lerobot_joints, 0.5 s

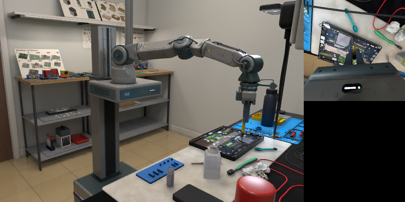R joints -19 78 -49 38 50 75 142, 775 72 130, 2 0 -100, 48 -88 1, 10. Torso joints 560. Base. Camera 1150 -848 409, -69 69 -23, 70 71 2
{"j1.pos": -19.3, "j2.pos": 78.4, "j3.pos": -48.8, "j4.pos": 37.9, "j5.pos": 49.7, "j6.pos": 75.3, "j7.pos": 142.2, "grip.pos": 9, "t1.pos": 560.1, "forward.pos": 0.0, "left.pos": 0.0, "turn_left.pos": 0.0}

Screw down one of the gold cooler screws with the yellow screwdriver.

{"j1.pos": -19.0, "j2.pos": 76.7, "j3.pos": -45.0, "j4.pos": 39.3, "j5.pos": 45.6, "j6.pos": 74.2, "j7.pos": 114.8, "grip.pos": 0, "t1.pos": 560.2, "forward.pos": 0.0, "left.pos": 0.0, "turn_left.pos": 0.0}
